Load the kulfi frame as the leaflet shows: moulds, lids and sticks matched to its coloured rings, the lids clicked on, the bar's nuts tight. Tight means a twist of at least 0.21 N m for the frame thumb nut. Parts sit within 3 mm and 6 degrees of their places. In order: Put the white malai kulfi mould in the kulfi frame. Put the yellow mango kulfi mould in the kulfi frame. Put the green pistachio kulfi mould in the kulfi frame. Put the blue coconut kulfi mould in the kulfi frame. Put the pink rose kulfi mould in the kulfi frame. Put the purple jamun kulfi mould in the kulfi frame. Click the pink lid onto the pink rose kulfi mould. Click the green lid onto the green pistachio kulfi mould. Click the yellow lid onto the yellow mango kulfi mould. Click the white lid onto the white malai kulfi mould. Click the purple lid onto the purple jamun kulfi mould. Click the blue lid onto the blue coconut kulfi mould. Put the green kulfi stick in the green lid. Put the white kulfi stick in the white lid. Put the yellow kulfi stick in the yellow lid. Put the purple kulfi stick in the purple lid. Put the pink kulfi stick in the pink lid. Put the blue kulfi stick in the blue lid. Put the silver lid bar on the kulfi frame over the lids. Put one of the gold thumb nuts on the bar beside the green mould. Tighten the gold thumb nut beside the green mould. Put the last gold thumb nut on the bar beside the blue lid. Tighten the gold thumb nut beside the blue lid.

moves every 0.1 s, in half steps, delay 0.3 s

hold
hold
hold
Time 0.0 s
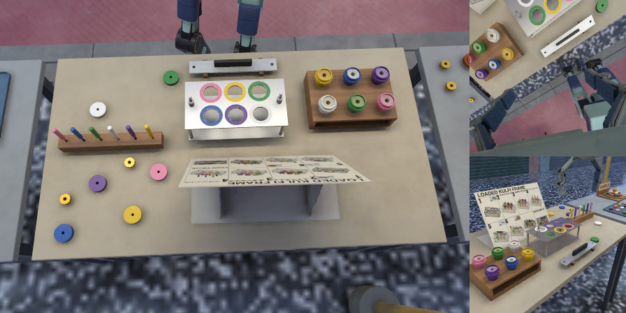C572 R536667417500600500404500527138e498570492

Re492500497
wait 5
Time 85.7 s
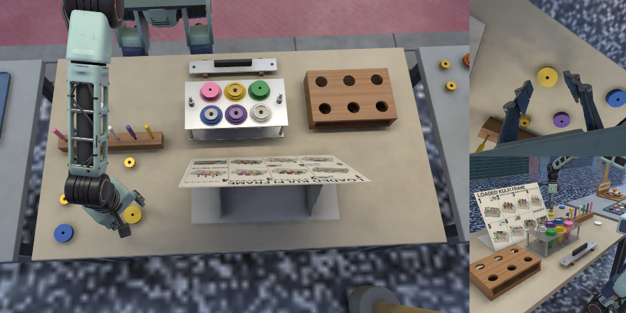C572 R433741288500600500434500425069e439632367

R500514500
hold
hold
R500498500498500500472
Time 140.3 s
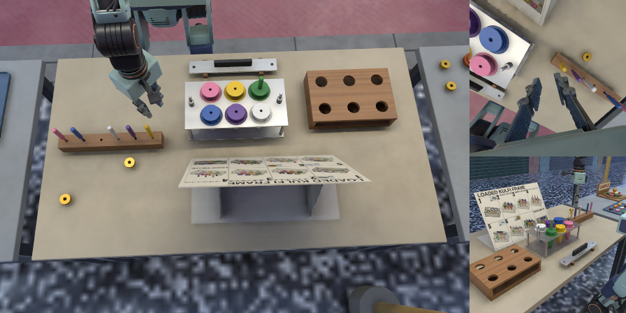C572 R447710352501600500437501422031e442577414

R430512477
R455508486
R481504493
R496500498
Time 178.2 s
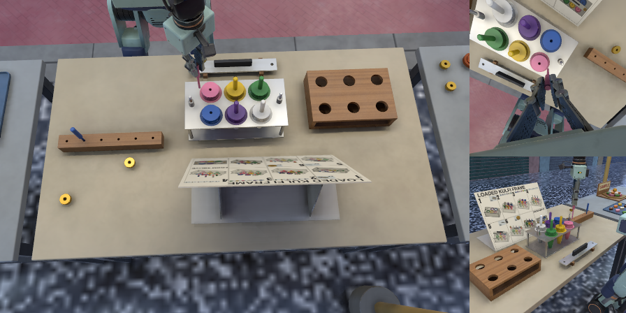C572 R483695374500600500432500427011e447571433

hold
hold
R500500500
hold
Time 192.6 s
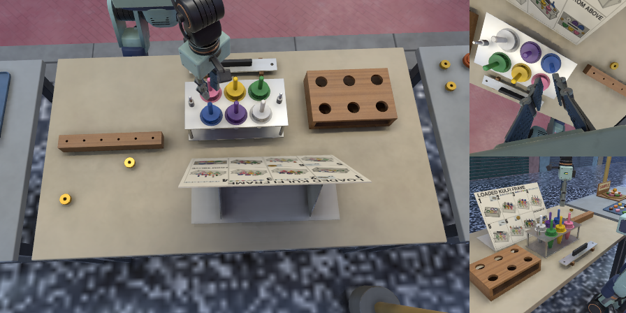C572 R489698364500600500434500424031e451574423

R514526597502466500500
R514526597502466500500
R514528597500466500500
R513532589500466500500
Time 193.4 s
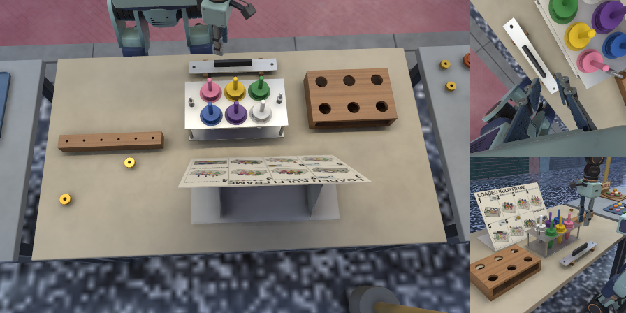C572 R496710403500600499477499403034e451570437

R502554502502480500500
R500534500500488500500
R500516500
hold
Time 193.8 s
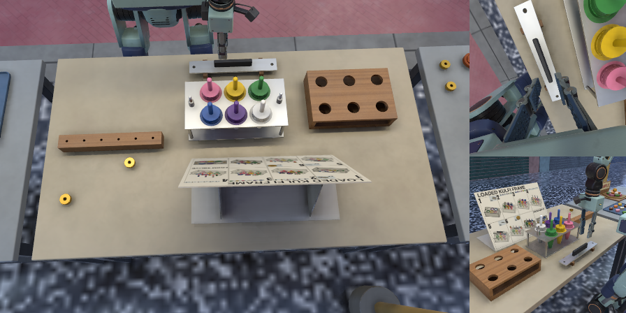C572 R496725408500600500499500400034e461576423

R500500500500500500500
hold
hold
R500508498
R500520498
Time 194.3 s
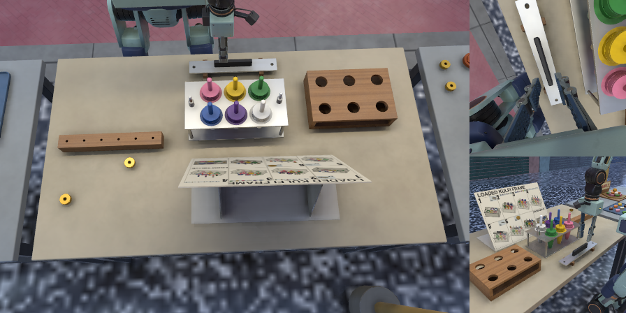C572 R496727408500600500502500400034e463577422

R502534498
R502544498
R502544498
R502536498
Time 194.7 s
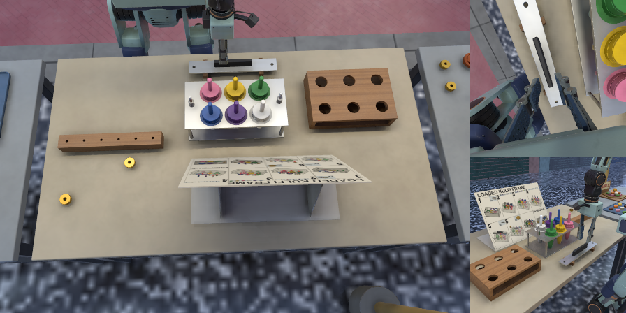C572 R496730407500600500501500400034e464578420

R500524500
R500514500
R500506500
hold
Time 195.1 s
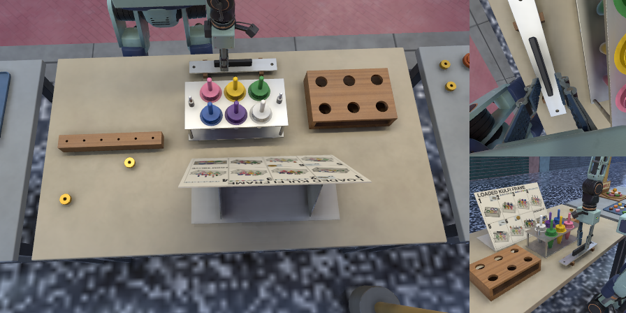C572 R497739407500600500501500400034e474584415

hold
R500500500500500500473
hold
hold
hold
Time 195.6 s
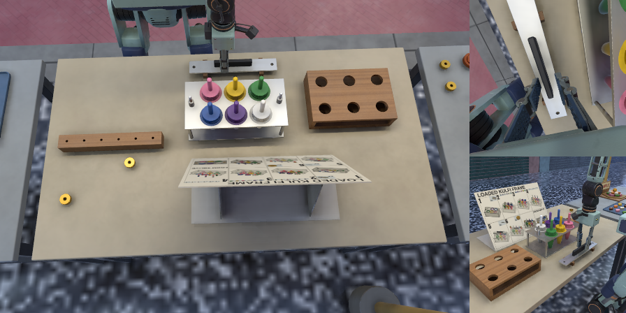C572 R497741407500600500502500400034e476585415

hold
hold
hold
hold
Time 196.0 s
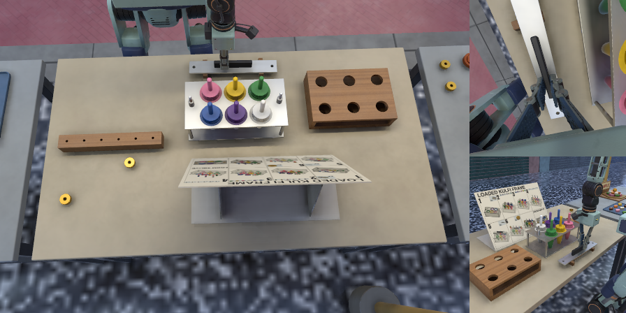C572 R497741407500600500502500400011e477585415

R500486500
R498470500
R498448496
R495426488
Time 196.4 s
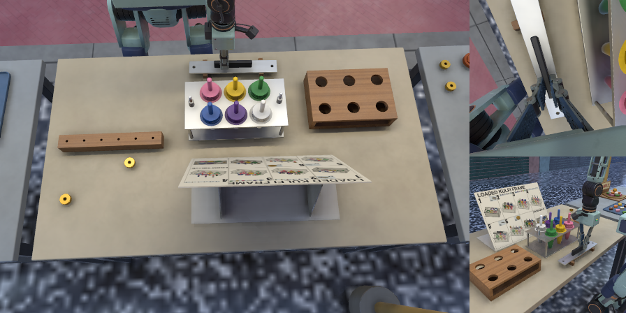C572 R497740407500600500502500400011e477585415

R490416473
R484414455
R481414443502498500500
R481416437
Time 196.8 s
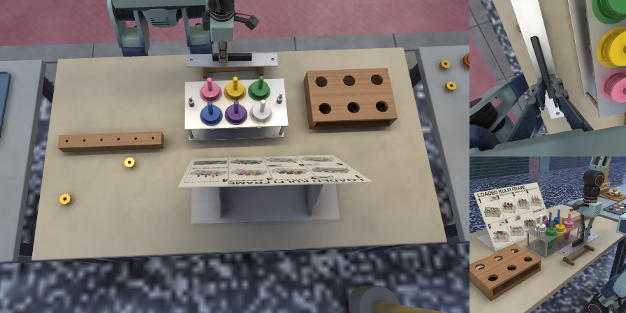C572 R496727405500600499502499400011e464578419

R487420433
R494426428
R510434419
R521446414498498500500
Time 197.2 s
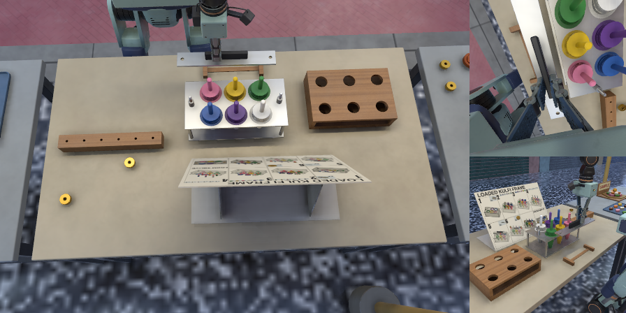C572 R492708392500600500503500400011e450572430

R527460416
R530472423
R522502446
R512534471
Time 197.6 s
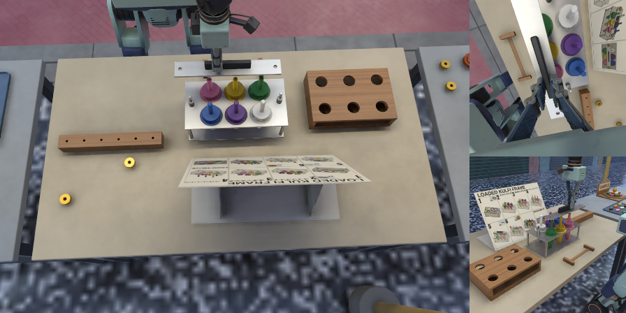C572 R494695375500600500504500400011e447572429

R505554490
R502558498500498498500
R500546502
R498528500
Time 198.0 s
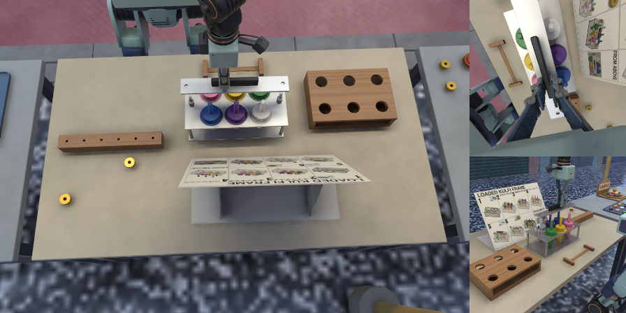C572 R498698364500600500503500400011e449576418

R500510500
hold
hold
hold
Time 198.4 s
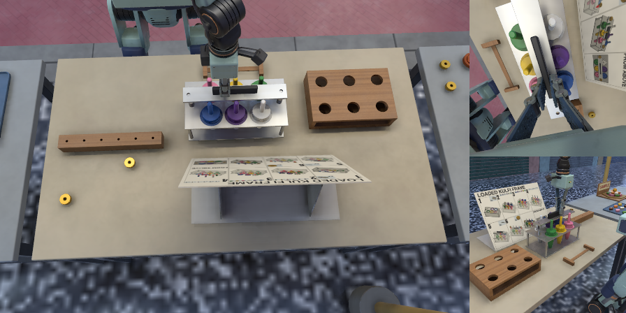C572 R498707364500600500504500400011e451579412

R502500502
R502502502
R502504502
R502506502
R500510502
R500514502
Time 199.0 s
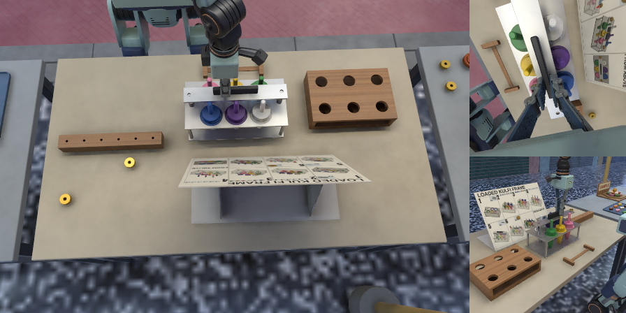C572 R498707365500600500504500400011e451579412

R500516500
R500518500
R500520500
R500522500
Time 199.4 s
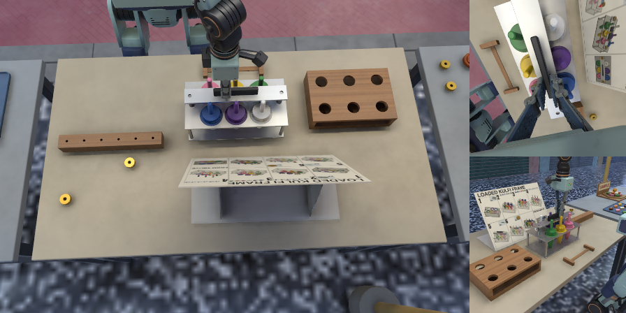C572 R499710365500600500504500400011e452580410

R500520500
R500512500
R500504500
hold
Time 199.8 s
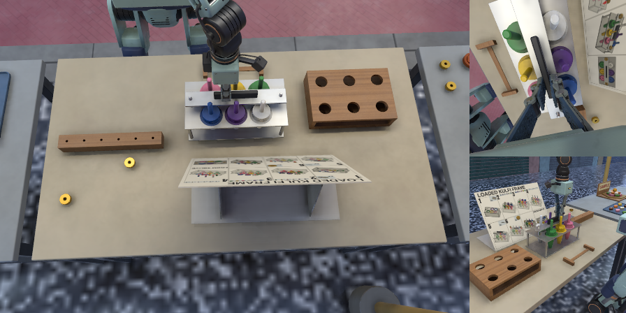C572 R499715365500600500504500400011e453582407

hold
R500506500500500500515
R500506500500500500510
hold
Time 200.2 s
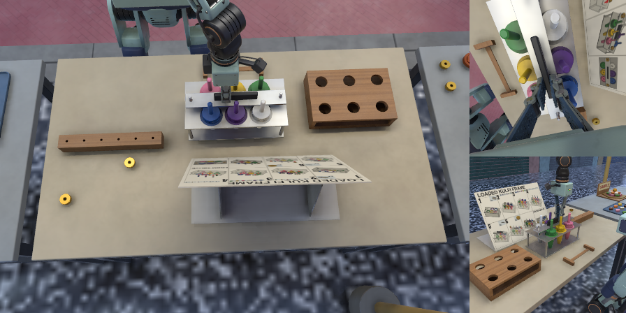C572 R499716365500600500504500400011e453582407

hold
hold
hold
R500486500
R500468500
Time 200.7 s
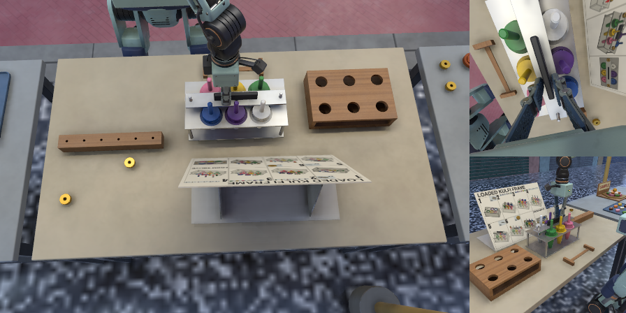C572 R499717365500600500504500400021e453583406

R500442500
R498422500
R488426495500496500500
R475448488500488500526
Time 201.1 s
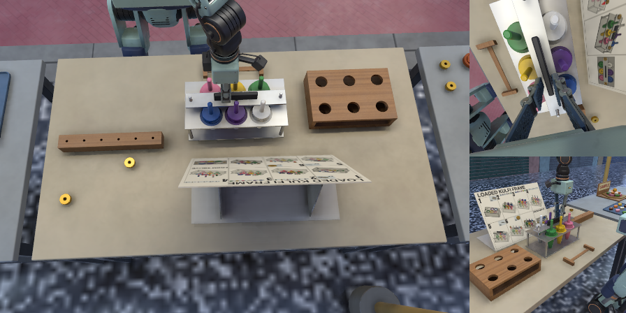C572 R499712365500600500504500400021e452581408

R452486472500476500500
R431522461502466500500
R418544456502462502500
R414550453500460500500
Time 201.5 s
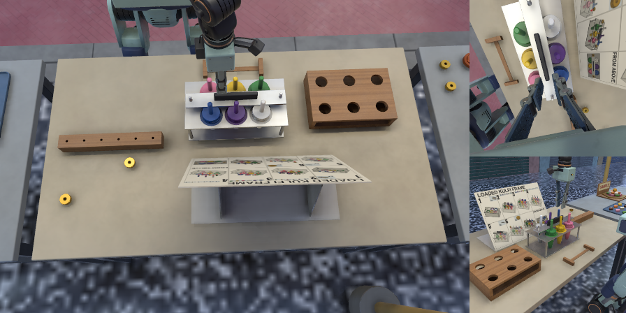C572 R495698363501600499511499401026e448576417

R416550454500460500500
R414552455498458500500
R414552453498458500500
R414550453498460502500
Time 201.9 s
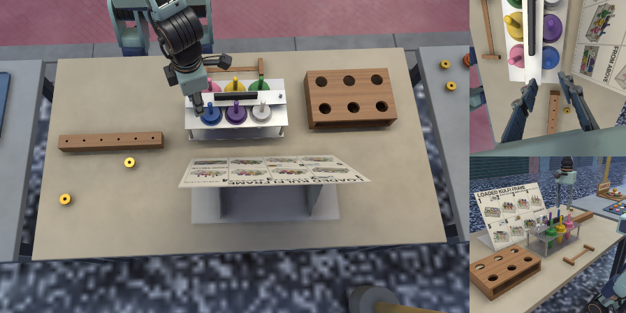C572 R477707353501600500539500408047e441579411

R414550453498460502500
R414552453500458500500
R414550453500458500500
R416548453498460500500
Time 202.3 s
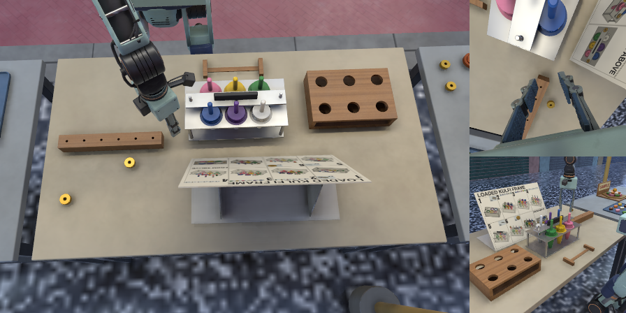C572 R458719343500600500566500425047e430586401

R418548454498460500500
R422546458498462502500
R441534469498472502500
R464520481498484500500
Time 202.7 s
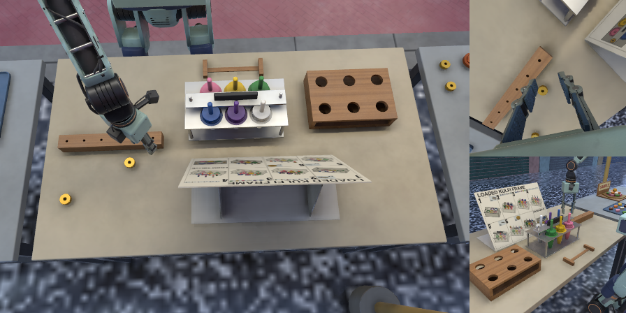C572 R436731332501600501588499452047e414600391

R483510491498492500500
hold
hold
hold
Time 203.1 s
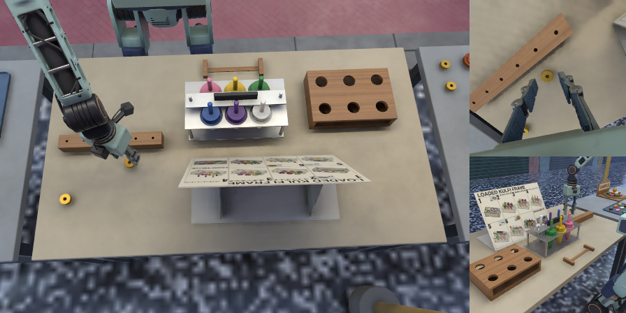C572 R427737327501600500594499465047e408605389

R500506498
R500516498
R500528500
R500534500
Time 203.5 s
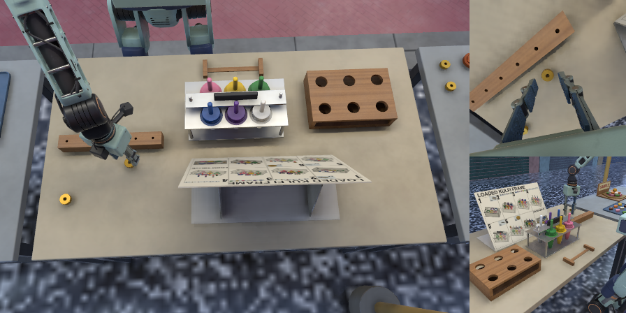C572 R427737327500600500594500466047e408606388

R502534500
R500528500
R500520500
R500514500
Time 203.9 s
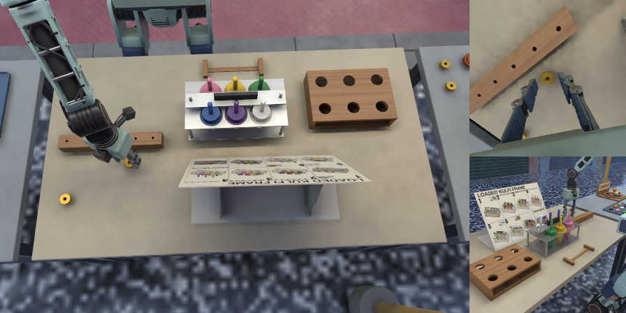C572 R427743327501600500594500466047e408609386

hold
hold
R500500500500500500474
hold
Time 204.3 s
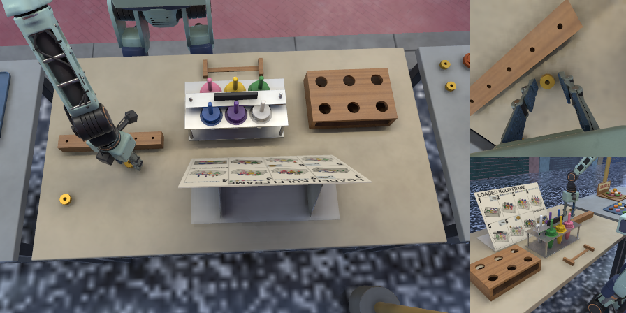C572 R427748327500600500594500466047e408612384

hold
hold
hold
hold
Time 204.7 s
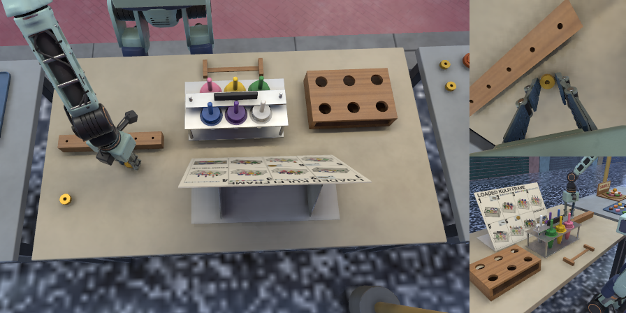C572 R427748327500600500594500466030e408612384

R500500500500500500491
hold
hold
hold
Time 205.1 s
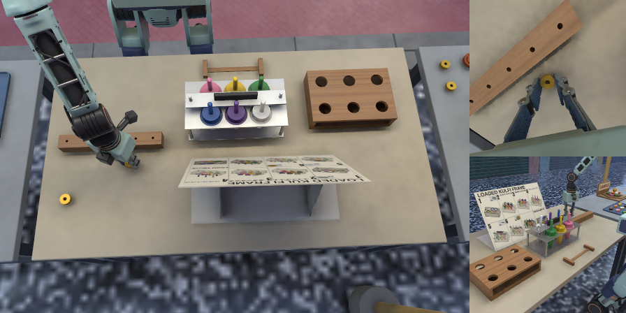C572 R427748327500600500594500466029e408612384

hold
R500486500
R502472500
R506450502
R514438505500498500500
R539438509500492502500
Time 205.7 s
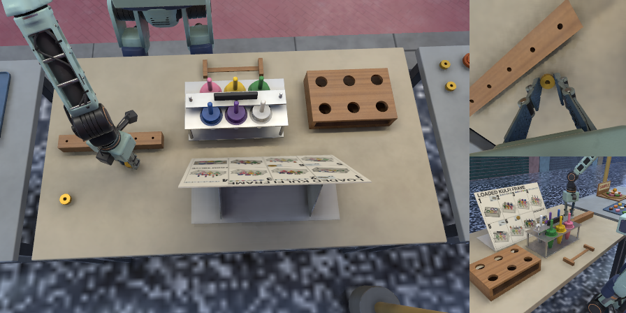C572 R427747327500600500594500466029e408611384

R567448511500488502500
R587460515502486500500
R596464516502486500500
R598468518500484500500
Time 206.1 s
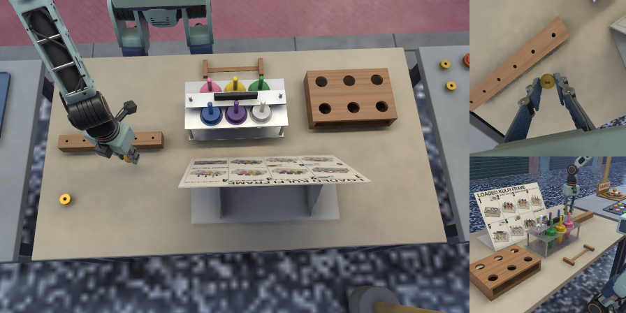C572 R431734328500600499595500468029e410603389

R600466516500484500500
R600466518500484500500
R600466518500484498500
R602466518502482498500
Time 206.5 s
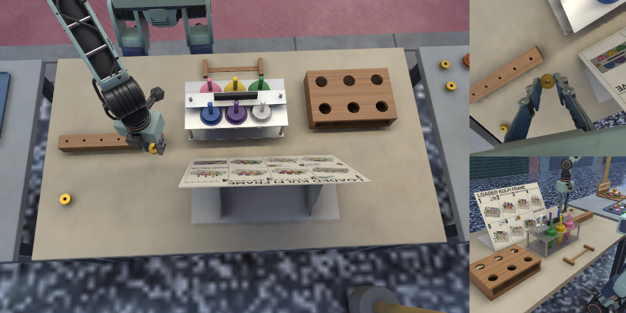C572 R452726331500600499598500479029e420598390

R598466516502484500500
R602466516500484500500
R600466518500484500500
R600466516500484498500
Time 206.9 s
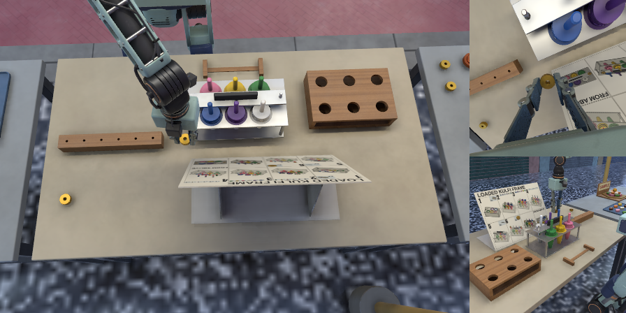C572 R474719335500600500600500491029e430595390

R596468518500484498500
R591468531500484500500
R584468546500484500500
R577466560498482500500
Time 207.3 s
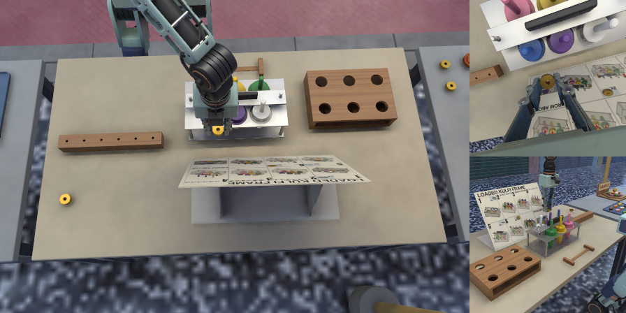C572 R496711338500600500600500504029e440595389

R570468571500482498500
R568470575500484498500
R566472575502484500500
R562478571502484500500
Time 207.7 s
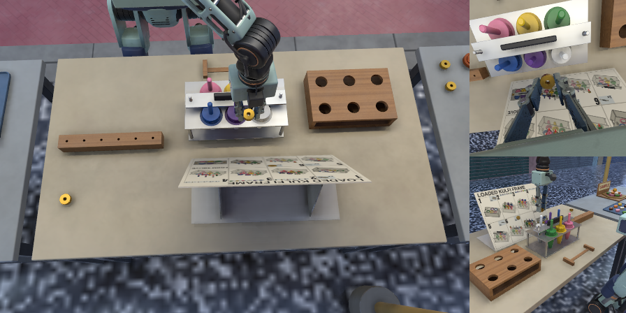C572 R515704348500600499599500517029e449593392

R555488562500486500500
R535514541500488500500
R520536521502488500500
R506538506502492498500
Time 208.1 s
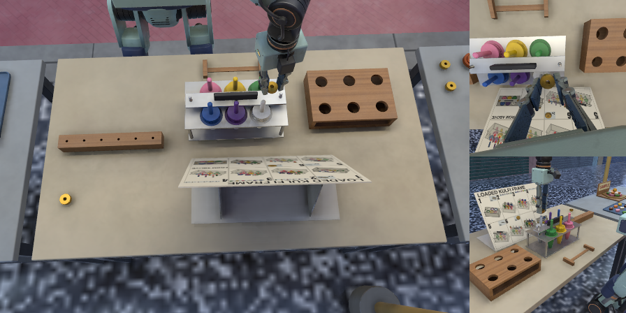C572 R530698364500600500596500529029e456590396

R502526500500494498500
R500512500
hold
R498500500
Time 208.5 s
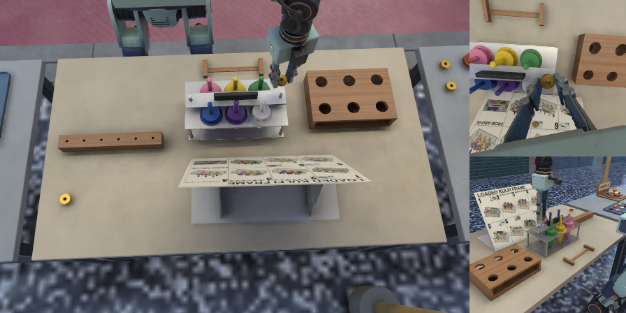C572 R535703370500600500593500536029e460593395

hold
R500500500
R502506494500500502500
R505514488
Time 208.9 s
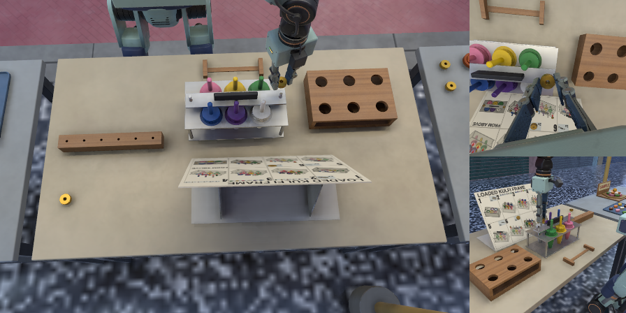C572 R535705370501600500593500538029e460593394

R505524486
R505528488
R503526492
R502524498
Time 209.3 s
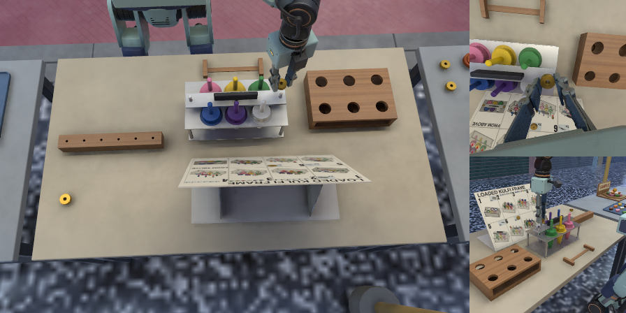C572 R536706369500600500593500538029e461595393

R500524500
R498524500
R500518500
R500512500
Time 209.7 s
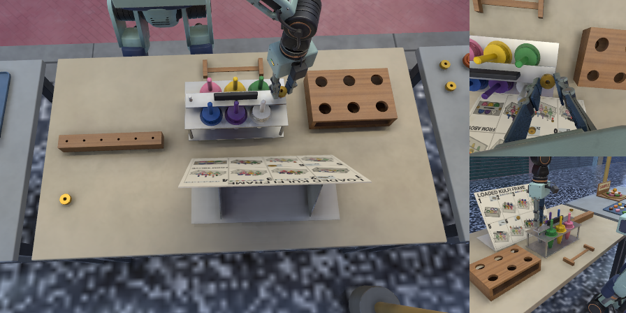C572 R537712367500600500593500538029e463598390

hold
hold
R498510500500548500500
R498510500500594500500
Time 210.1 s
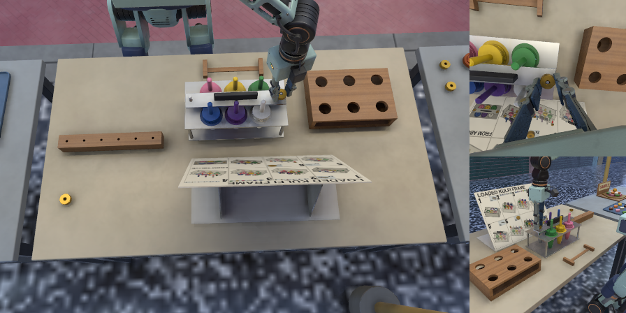C572 R537715367500600499593500538029e464599389

R498510500500610500500
R498510502500610500500
R500510502500612500500
R500510502500610500500
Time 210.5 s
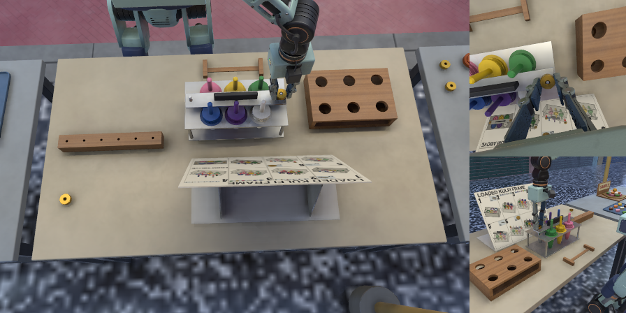C572 R536716367500600500600500494029e467597393

R500508500500610500500
R500508500500612500500
R500508500500612500500
R500508500500610500500
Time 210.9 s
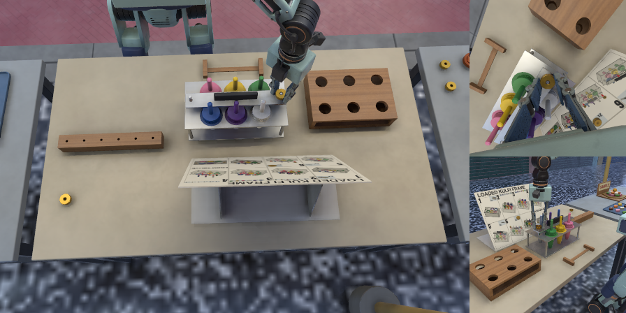C572 R536716367500600500571500430029e471594398

R500508500500610500500
R500508500500612500500
R500508500500610500500
R500508500500610500500
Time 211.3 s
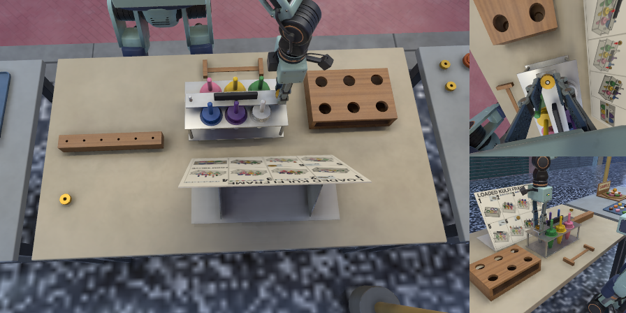C572 R536716367500600500496500400029e476592403

R500508500500612500500
R500508500500612500500
R500508500500612500500
R500508500500612500500
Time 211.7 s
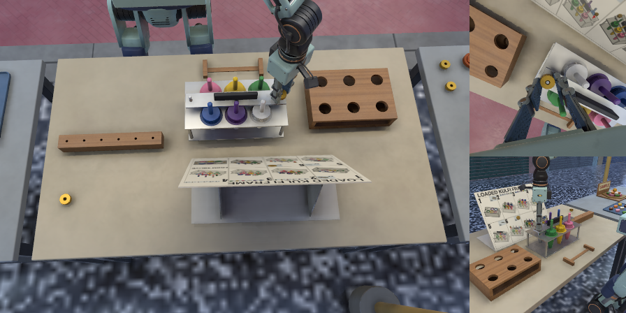C572 R536716367500600500424500435029e481591409

R500508500500610500500
R498508500500610500500
R498508500500612500500
R498508500500610502500
